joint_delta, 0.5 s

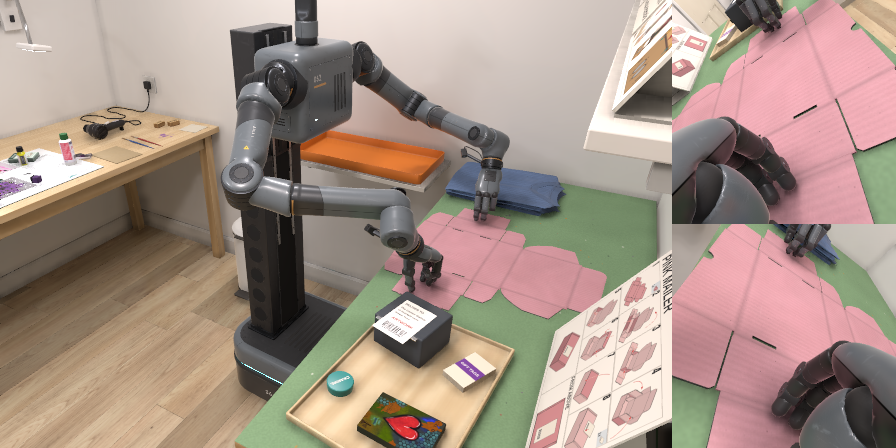R joints 22 56 -32 98 85 -60 -49, 540 -241 20, 1 0 -100, 33 95 0, 33, tips 15 23 124, 26 72 124, 6 72 125, -13 40 67. L joints 23 49 -31 97 79 -64 -47, 547 202 19, 1 1 -100, -29 96 0, 35, tips 16 -22 123, 26 -74 125, 6 -72 124, -13 -40 67. Torso joints 677. Base. Camera 904 -1203 741, -47 74 -49, 85 53 1

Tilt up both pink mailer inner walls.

R481517494535505512505501t504499500i500500500m500500501r500500500 L451540509563500523524499t501500500i500502500m500499500r500500500 B500500500
